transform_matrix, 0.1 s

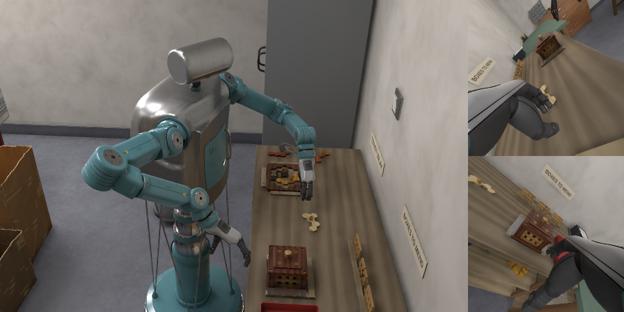R 326 -372 104, 0 0 -100, 100 0 0, 96, tips 15 -12 123, 21 106 124, 4 106 125. L 454 84 59, 0 0 -100, -48 88 1, 30, tips 15 -24 124, 24 -69 125, 7 -70 125. Base. Camera 719 -1371 1136, -30 79 -53, 93 36 0
right matrix: -0.001 1.000 -0.001 0.326 1.000 0.001 -0.001 -0.372 -0.001 -0.001 -1.000 0.104; gripper: 0.096; thumb: 0.015 -0.012 0.123; index: 0.021 0.106 0.124; middle: 0.004 0.106 0.125
left matrix: -0.877 -0.481 -0.004 0.454 -0.481 0.877 0.004 0.084 0.002 0.005 -1.000 0.059; gripper: 0.030; thumb: 0.015 -0.024 0.124; index: 0.024 -0.069 0.125; middle: 0.007 -0.070 0.125
base: 0.000 0.000 0.000

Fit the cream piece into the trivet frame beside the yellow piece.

right matrix: -0.001 1.000 0.000 0.326 1.000 0.001 0.000 -0.372 0.000 0.000 -1.000 0.104
left matrix: -0.819 -0.574 0.002 0.481 -0.574 0.819 -0.002 0.041 0.000 -0.003 -1.000 0.057; middle: 0.007 -0.069 0.125
